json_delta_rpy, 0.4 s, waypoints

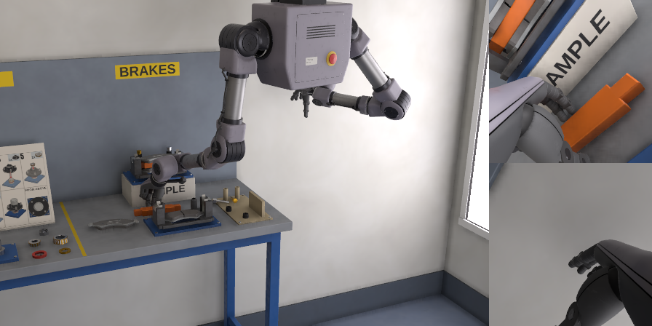R 418 -400 1178, 42 -11 -90, 87 -22 43, 96, tips 15 -12 123, 26 105 124, 5 106 125, -16 106 122, -40 102 103. L 452 312 871, 5 20 -98, -96 29 1, 57, tips 15 -11 125, 24 -85 126, 5 -82 126, -11 -40 66, -27 -37 60. Base. Camera -1526 1434 1783, 75 -59 -31, -62 -79 1

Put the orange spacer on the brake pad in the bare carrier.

{"right": {"position": {"x": -0.1, "y": -0.1, "z": -0.1}, "rotation": {"roll": 0.1, "pitch": 0.0, "yaw": -0.9}, "thumb": {"thumb_x": 0.0, "thumb_y": 0.1, "thumb_z": 0.0}}, "left": {"position": {"x": -5.8, "y": -18.8, "z": -2.2}, "rotation": {"roll": 0.3, "pitch": -0.4, "yaw": -0.7}, "thumb": {"thumb_x": -0.1, "thumb_y": -0.2, "thumb_z": 0.0}, "index": {"index_x": 0.2, "index_y": 1.2, "index_z": 0.0}, "middle": {"middle_x": 0.0, "middle_y": 0.6, "middle_z": -0.9}, "ring": {"ring_x": -0.1, "ring_y": 0.0, "ring_z": 0.1}, "little": {"little_x": 0.0, "little_y": 0.0, "little_z": 0.1}}}
